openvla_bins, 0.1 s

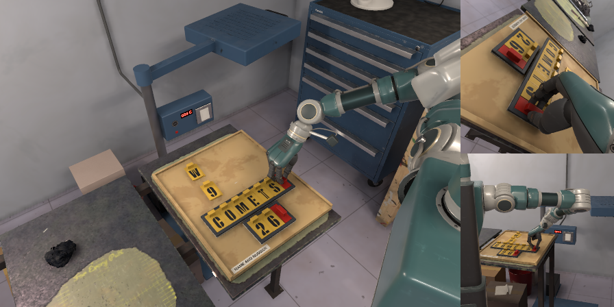R 160 74 1021, 2 71 70, -80 43 -41, 7, tips 16 34 124, 24 56 125, 6 57 123, -10 43 56, -22 42 51. Camera 808, -4 -72 -69

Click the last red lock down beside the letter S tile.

128 128 128 128 128 128 0 128 128 128 128 128 128 128 128 128 128 128 128 128 128 128
